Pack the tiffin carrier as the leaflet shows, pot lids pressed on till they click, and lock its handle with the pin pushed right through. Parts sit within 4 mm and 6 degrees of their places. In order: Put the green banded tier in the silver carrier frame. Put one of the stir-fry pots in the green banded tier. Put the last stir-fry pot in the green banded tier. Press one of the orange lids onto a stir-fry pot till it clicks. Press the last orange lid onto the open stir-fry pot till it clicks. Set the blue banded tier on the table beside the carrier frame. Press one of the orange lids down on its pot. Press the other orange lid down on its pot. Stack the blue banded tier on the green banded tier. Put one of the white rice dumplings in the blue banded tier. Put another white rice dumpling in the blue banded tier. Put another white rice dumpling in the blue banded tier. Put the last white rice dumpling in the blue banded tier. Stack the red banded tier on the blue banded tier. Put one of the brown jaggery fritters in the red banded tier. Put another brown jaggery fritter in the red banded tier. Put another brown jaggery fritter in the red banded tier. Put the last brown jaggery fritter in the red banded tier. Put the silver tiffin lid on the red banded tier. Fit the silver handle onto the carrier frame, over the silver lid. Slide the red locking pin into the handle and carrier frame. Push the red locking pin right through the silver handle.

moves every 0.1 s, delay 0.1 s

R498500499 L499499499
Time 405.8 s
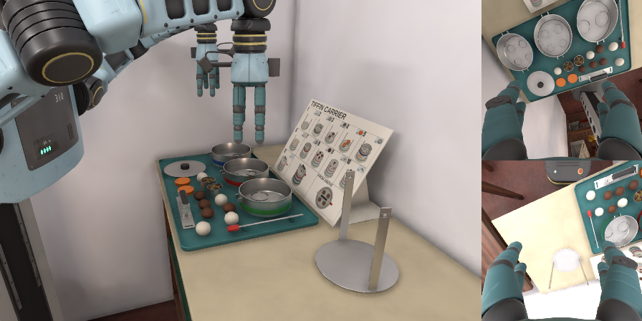C523 R505545404500600500505500600112t519434631i519566631m481566631r481434631e441504363 L476546513500600500496500400112t519566631i519434631m481434631r481566631e409513543

hold
L499501497501502500500
L500503495502506501500
L501507491503511502500
L502510488504515503500e513499495
L502514484505520504500e516501494
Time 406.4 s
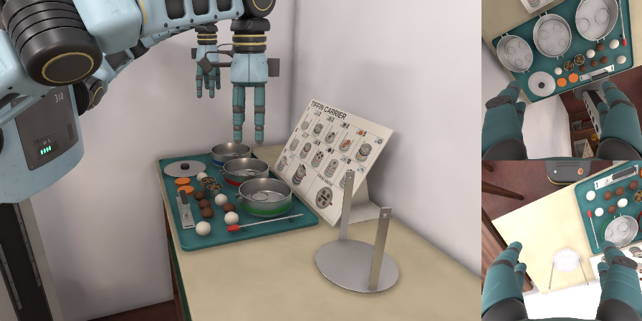C523 R505545404500600500505500600112t519434631i519566631m481566631r481434631e441504363 L476547512499600501490501400112t519566631i519434631m481434631r481566631e410513543

L503519480506526505500e520502492
R499499499 L503523475506531506500e524503490
L502528470506536507500e528506488
L501533465505541509500e531509487
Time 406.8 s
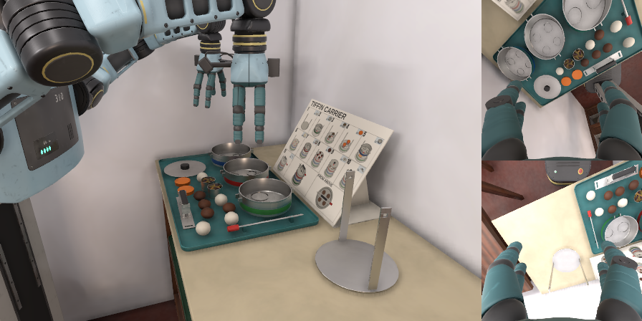C523 R505545404500600500505500600112t519434631i519566631m481566631r481434631e441504363 L477553506495599509464506407112t519566631i519434631m481434631r481566631e416513540

L498538460504546511500e534514485
L495543455502551513500e537519483
L490547449499555514500e538525481
L485551444495558516500e538532480
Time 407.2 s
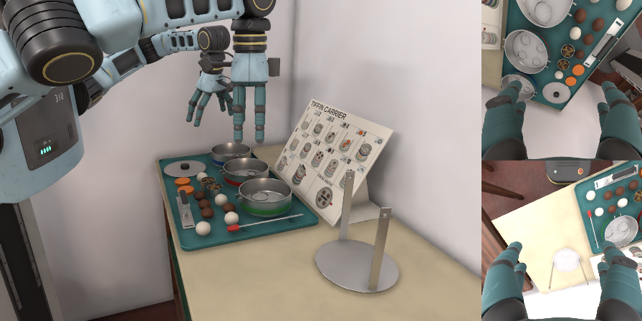C523 R505545404500600500505500600112t519434631i519566631m481566631r481434631e441504363 L478565495490598519423504436112t519566631i519434631m481434631r481566631e427517536

L478553440492561517500e538540477
L471554436488564518500e535549477
L463553433483565518500e531556475
Re501502502 L456550431478565518500e524565475
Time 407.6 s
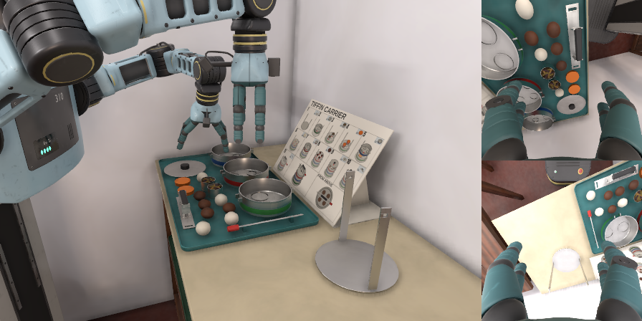C523 R505545404500600500505500600112t519434631i519566631m481566631r481434631e441504363 L472582476485596521401485499112t519566631i519434631m481434631r481566631e439528529

L449545430473564518500e517572474
L443539431469563517500e508577474
R498500499 L440531432464560515500e498580474
L439521435460556513500e487581475
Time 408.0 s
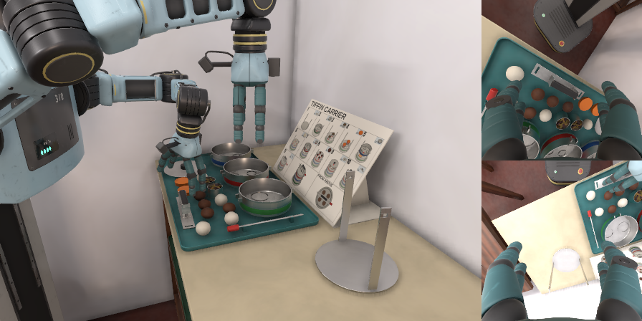C523 R505544404500600500505500600112t519434631i519566631m481566631r481434631e441504363 L457597453476597510432476569112t519566631i519434631m481434631r481566631e446550520

L440511439456550510500e475581476
L444503445454544508500e464579476
L450496451452537505500e454575477
L458491459452530502500e446569478
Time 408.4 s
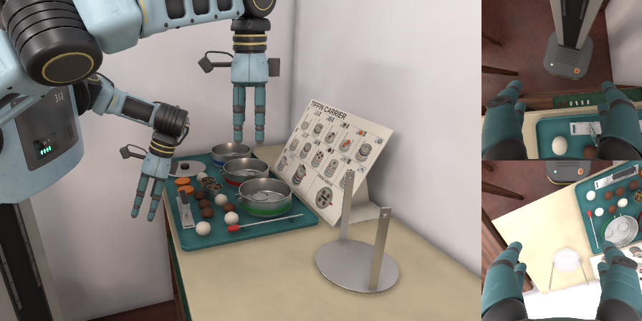C523 R505545403500600500505500600112t519434631i519566631m481566631r481434631e441503363 L440603434464592487480506598112t519566631i519434631m481434631r481566631e441576512

L466488466453523499500e439562479
L475488474456516497500e433553479
L483489482460510495500e429544480
L489492489464504494500e427535481
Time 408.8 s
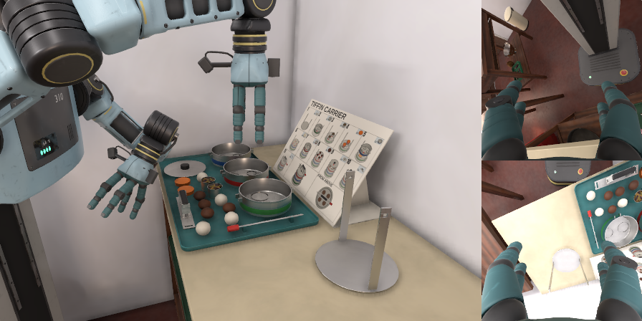C523 R505545403500600500505500600112t519434631i519566631m481566631r481434631e441504363 L425599419452573452514560578112t519566631i519434631m481434631r481566631e422597504

L494496495468500493500e427526482
L497501501473496492500e429518483
L500505506478494491500e433511484
L500508510483492491500e438505486
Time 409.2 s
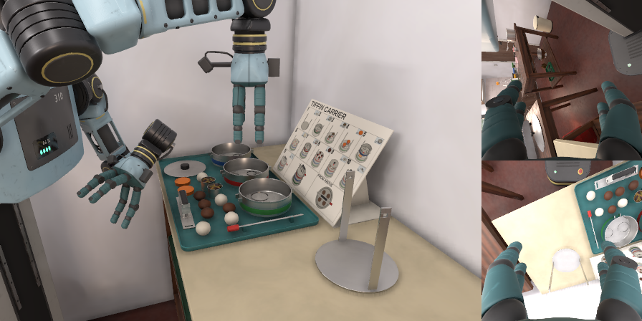C523 R505545403500600500505500600112t519434631i519566631m481566631r481434631e441504363 L423596416455553429521584549112t519566631i519434631m481434631r481566631e399607498

L500511512487492492500e444500487
L499512513491492493500e450497488
L498513514494493494500e457494490
L498512513497494495500e465494491
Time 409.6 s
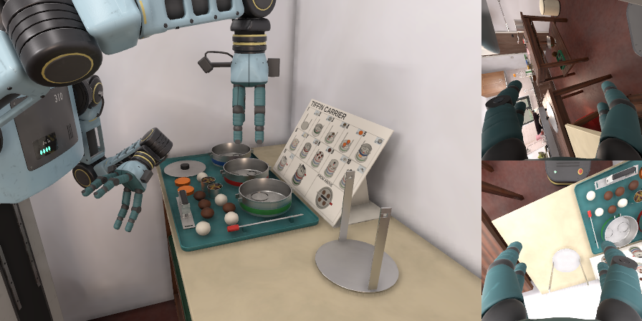C523 R505545403500600500505500600112t519434631i519566631m481566631r481434631e441504363 L423599419465544417525590537112t519566631i519434631m481434631r481566631e379608494

L498511511498495496500e472494493
L497509509499496497500e479495495
L497506506500497497500e485496497
L498503504
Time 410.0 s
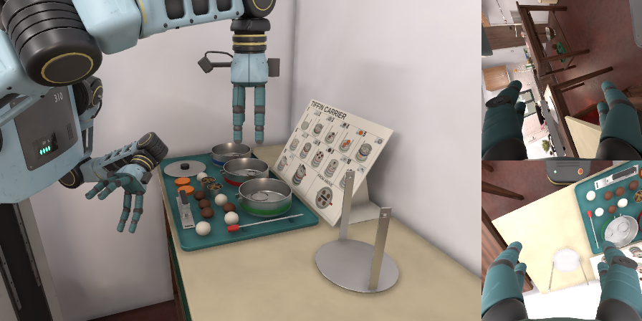C523 R505545403500600500505500600112t519434631i519566631m481566631r481434631e441504363 L423603423474541413528590534112t519566631i519434631m481434631r481566631e368605492

hold
L499500500500500500500
L499500500
hold
hold
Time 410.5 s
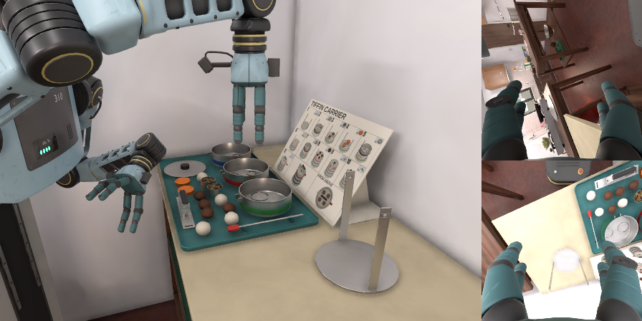C523 R505545403500600500505500600112t519434631i519566631m481566631r481434631e441504363 L423604424476542412529589535112t519566631i519434631m481434631r481566631e366605491

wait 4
B500500501
B500502507
B501505518
B502509531
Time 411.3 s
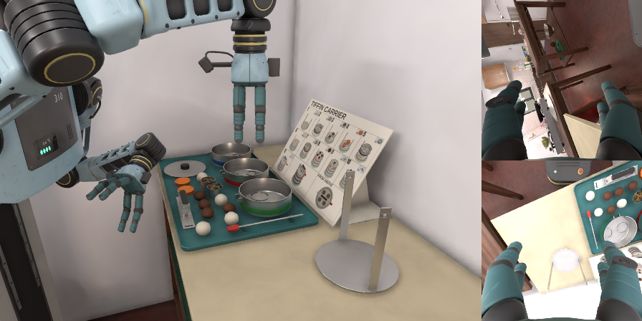C523 R505545405500600500503500600112t519434631i519566631m481566631r481434631e442504364 L423604425477542412528589535112t519566631i519434631m481434631r481566631e366605492

L499500502 B502512544
B502515554
B502518563
L498499500 B502520569
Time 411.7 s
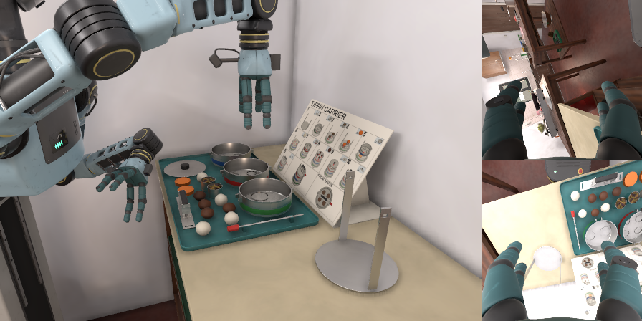C523 R508545430500600500490500599112t519434631i519566631m481566631r481434631e449504378 L424604438489542410523589539112t519566631i519434631m481434631r481566631e359605495

B503521575
B503521578
B503522579
B502522577
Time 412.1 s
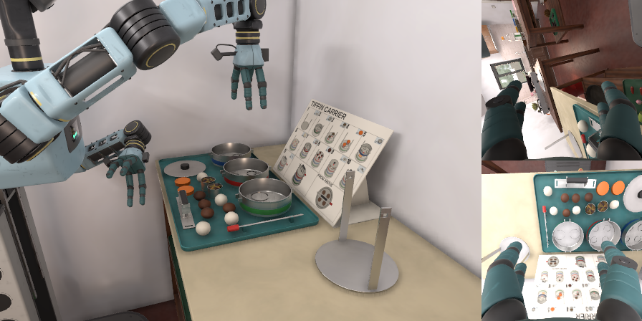C523 R504545470500600500468500595112t519434631i519566631m481566631r481434631e459504405 L420604459509542410514589543112t519566631i519434631m481434631r481566631e345605500

B502521574
B502519568
B502517561
B502514552
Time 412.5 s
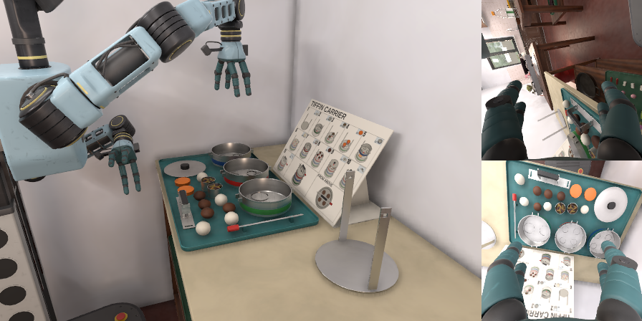C523 R494545502500600500451500587112t519434631i519566631m481566631r481434631e462504434 L414604476526542413506589545112t519566631i519434631m481434631r481566631e330605502

B502511541
B502508529
B501504516
hold
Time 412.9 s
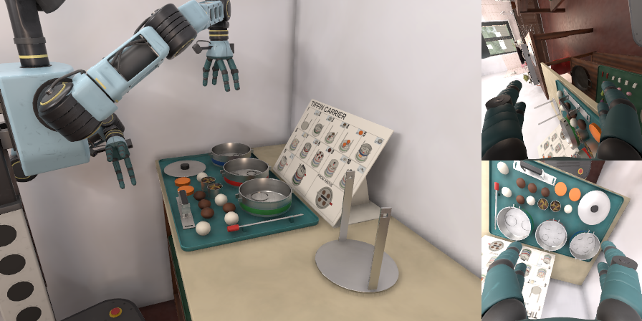C523 R484545523500600499440500580112t519434631i519566631m481566631r481434631e461504451 L408604487537542417500589545112t519566631i519434631m481434631r481566631e321605502

hold
hold
hold
hold
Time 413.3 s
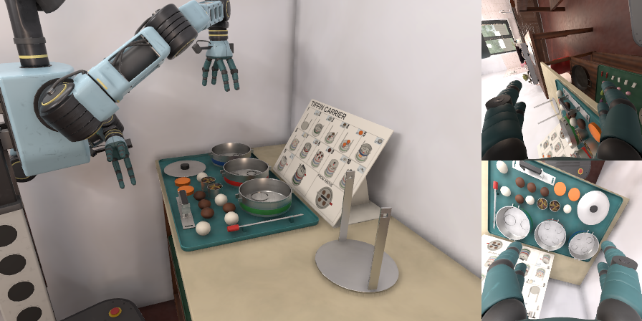C523 R484545524500600500439500579112t519434631i519566631m481566631r481434631e461504452 L408604487538542417499589545112t519566631i519434631m481434631r481566631e321605502

hold
hold
hold
R501507494t500511500i500490500m500490500r500510500
R503515490499499499500t500512500i500488500m500488500r500512500
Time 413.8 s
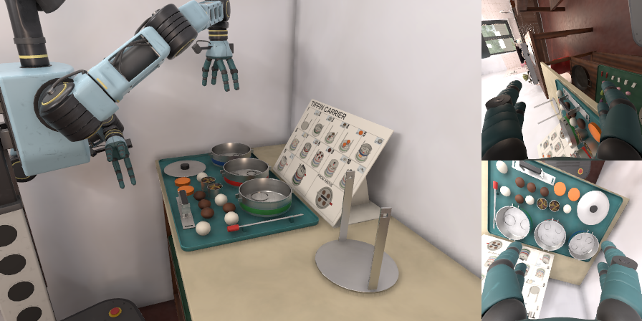C523 R484545524500600500439500579112t519434631i519566631m481566631r481434631e461504452 L408604487538542417499589545112t519566631i519434631m481434631r481566631e321605502

R506525484498496499500t500511500i500489500m500489500r500511500
R508532479497494498500t500510499i500490499m500490499r500510499
R510541474496491496500t500511500i500489500m500489500r500511500
R511547470495489495500t500511500i500489500m500489500r500511500
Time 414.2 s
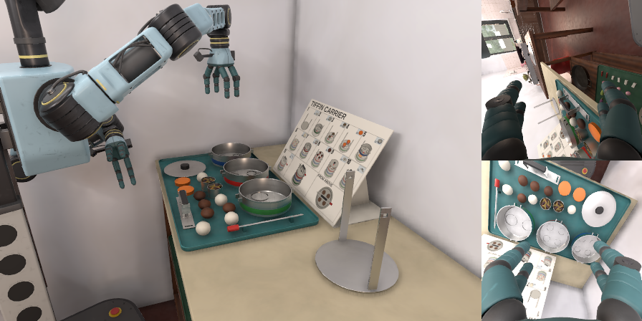C523 R485551520501600498437502577090t519447631i519553631m481553631r481447631e465504447 L408604487538542417499589545112t519566631i519434631m481434631r481566631e321605502

R512552467494487494500t500512500i500488500m500488500r500512500
R513554466494487494500t500512500i500489500m500489500r500511500
R513555465494486494500t500512500i500489500m500489500r500511500
R513555465494486493500t500512500i500488500m500488500r500511500
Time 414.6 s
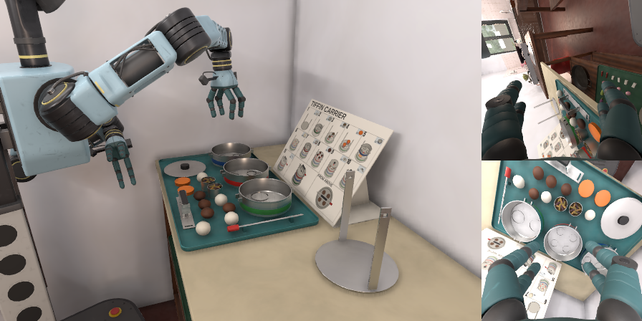C523 R490568510508599493427511568063t519462631i519541631m481541631r481459631e471507439 L408604487538542417499589545112t519566631i519434631m481434631r481566631e321605502

R512555465494486493500t500512500i500488500m500488500r500512500
R512556466494487493500t500512500i500488500m500488500r500512500e514518482
R512554467495487493500t500506500i500488500m500488500r500512500e516525480
R512552468496487493500t500505500i500494500m500494500r500506500e516528480
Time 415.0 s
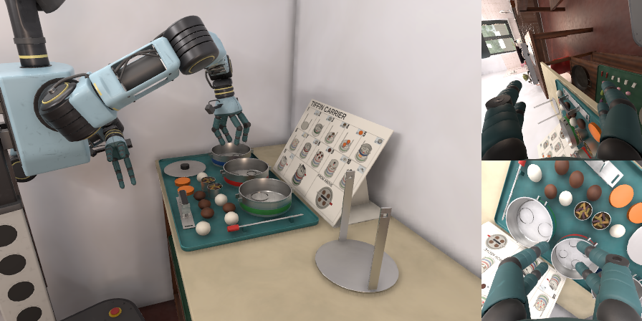C523 R495586499517598488419521555035t519476631i519528632m481528632r481472632e475511432 L408604487538542417499589545112t519566631i519434631m481434631r481566631e321605502

R510546471497489494500t500502500i500495500m500495500r500506500e514528481
R508539475497492495500t500507498i500491497m500491497r500509497e512528483
R506530481498495496500t500501500i500498500m500498500r500502500
R505523486499497498500t500499500
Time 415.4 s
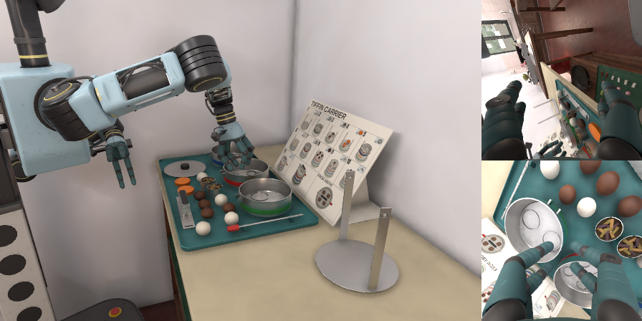C523 R499602489526596487414529543022t519482631i519520631m481520631r481481631e480520426 L408604487538542417499589545112t519566631i519434631m481434631r481566631e321605502

R503514491i500502501m500502501r500498501
hold
hold
hold
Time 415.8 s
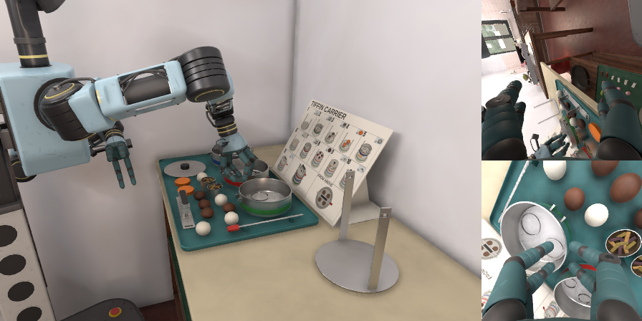C523 R500608485528595487414530541022t519481631i519519631m481519631r481481631e482524423 L408604487538542417499589545112t519566631i519434631m481434631r481566631e321605502

hold
hold
hold
R499498500
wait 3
R499507498
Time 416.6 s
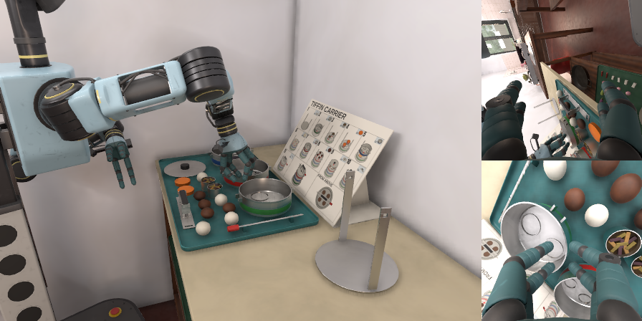C523 R500608485528595487414530541022t519481631i519519631m481519631r481481631e482524423 L408604487538542417499589545112t519566631i519434631m481434631r481566631e321605502

R499515498500500499500e503513499
R499523498e504520500
R500527498t500501500i500499500m500499500r500501500
R499525498t500507497i500489496m500489496r500511496
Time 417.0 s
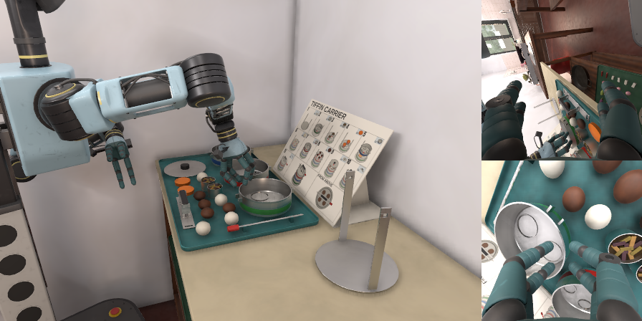C523 R500613485528595487414531541022t519481631i519519631m481519631r481481631e482527423 L408604487538542417499589545112t519566631i519434631m481434631r481566631e321605502

R499522499t500503500i500498500m500498500r500503500
R499516500t500509497i500485495m500485495r500515495
R499511500t500499502i500503502m500503502r500497502
R499506500
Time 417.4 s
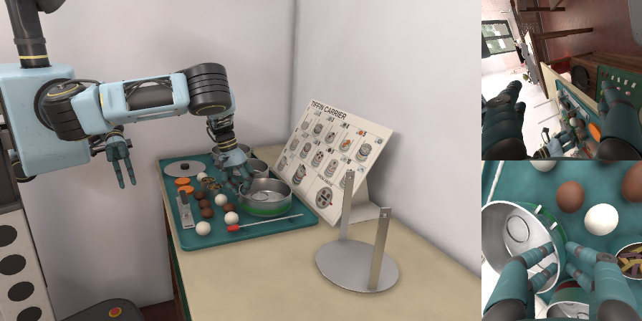C523 R501620485528595487414531541007t519487629i519510629m481510629r481490629e483531424 L408604487538542417499589545112t519566631i519434631m481434631r481566631e321605502

Rr500493502
Ri500504501m500504501
Rt500506500i500495500m500495500r500505500
Rr500505500
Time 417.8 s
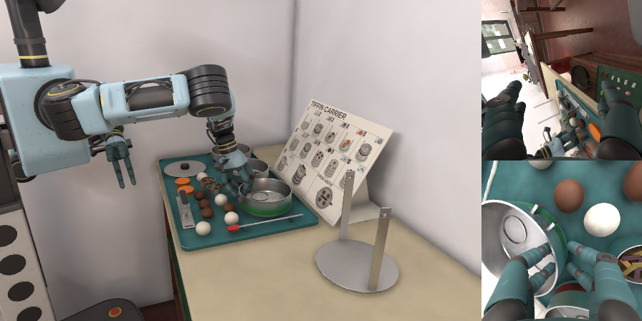C523 R500621485528595487414531541015t519484631i519515631m481515631r481484631e483532425 L408604487538542417499589545112t519566631i519434631m481434631r481566631e321605502

Rt500506500
Rt500506500i500495500m500495500r500505500
Rt500506500i500495500m500495500r500505500
Rt500501499i500495500m500495500r500505500
Rt500503498i500498499m500498499r500501499
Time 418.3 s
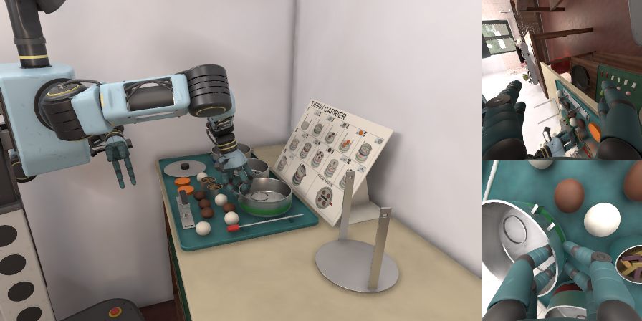C523 R501621485528595487414531541000t519492632i519509632m481508632r481491632e483532425 L408604487538542417499589545112t519566631i519434631m481434631r481566631e321605502

Rt500513493i500483491m500483491r500517491
Rt500524487i500469479m500469479r500531479
Rt500530480i500461468m500461468r500539468
hold
Rm500463470r500538469
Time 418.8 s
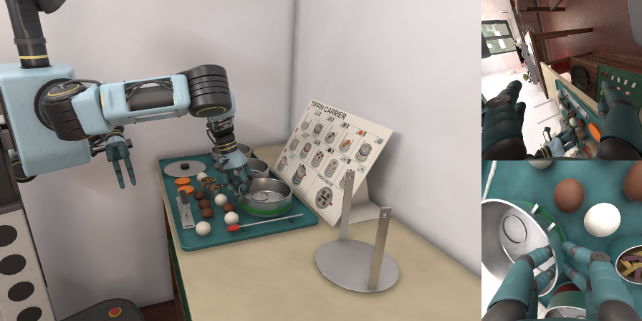C523 R501622485528595487414531541000t518494631i519506630m481506630r481493630e483532425 L408604487538542417499589545112t519566631i519434631m481434631r481566631e321605502

hold
hold
R500490496
R501481491
R503471481500498500500
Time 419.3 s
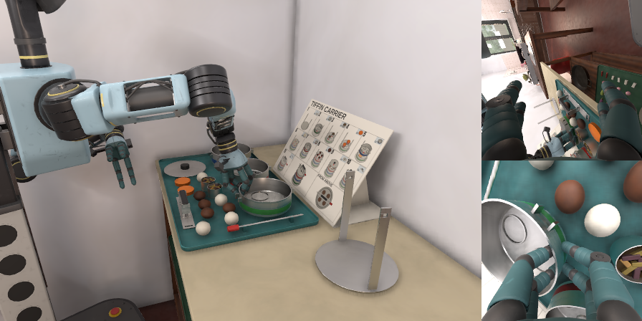C523 R501620484528595487414531541000t518494631i519506630m481506630r481493630e483532424 L408604487538542417499589545112t519566631i519434631m481434631r481566631e321605502

R505465471500494500500
R507460460500488500500e496490443
R509456451500483499500e491496432
R511455445499479499500e484499425
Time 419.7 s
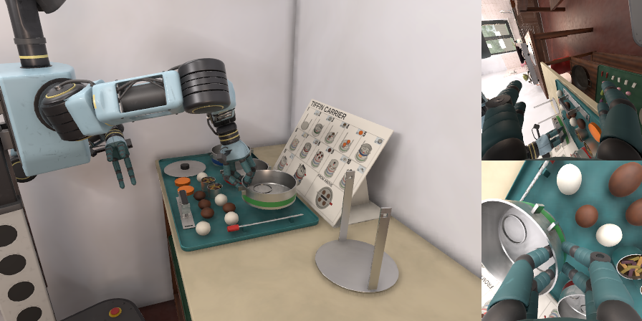C523 R503609475528595490411530534000t518494631i519506630m481506630r481493630e483528412 L408604487538542417499589545112t519566631i519434631m481434631r481566631e321605502

R511454442499476499500
R511454442499475499500
R510455442499475499500
R510455442499475499500
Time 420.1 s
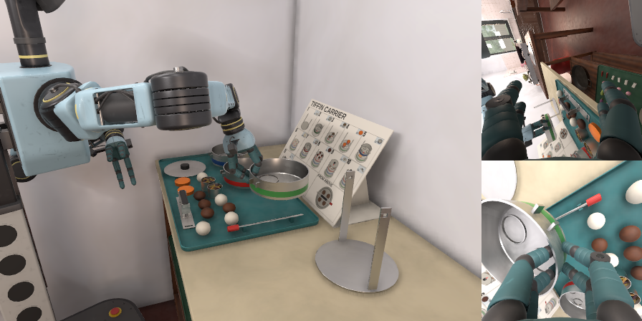C523 R507594456531595499405531509000t518494631i519506630m481506630r481493630e476529386 L408604487538542417499589545112t519566631i519434631m481434631r481566631e321605502

R511455442499475500500
R513456442498475500500
R516457442498475499500
R521460442499475499500
